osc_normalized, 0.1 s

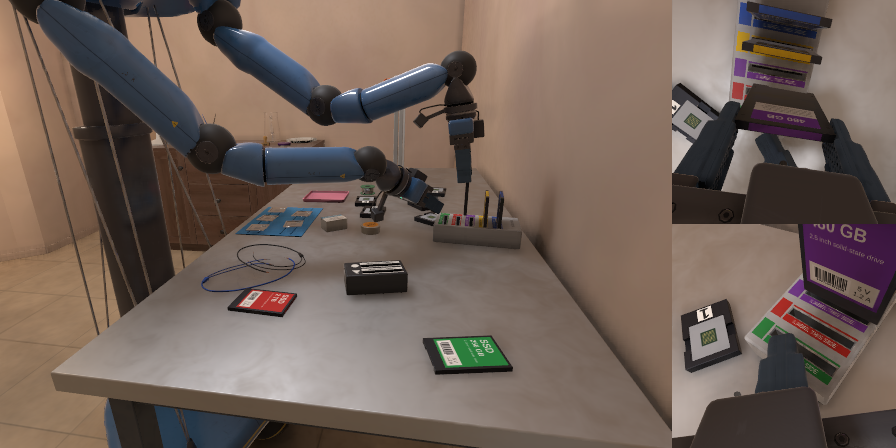R 661 232 78, 52 66 -54, 78 -62 0, 0. L 721 233 161, 13 1 -99, 12 -99 0, 69. Base. Camera 843 -685 349, -42 85 -32, 90 43 -3

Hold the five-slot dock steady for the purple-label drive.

[0.000, 0.000, 0.000, 0.000, 0.000, 0.000, 1.00, 0.001, 0.001, -0.008, 0.000, 0.000, 0.000, -0.26, 0.000, 0.000, 0.000]
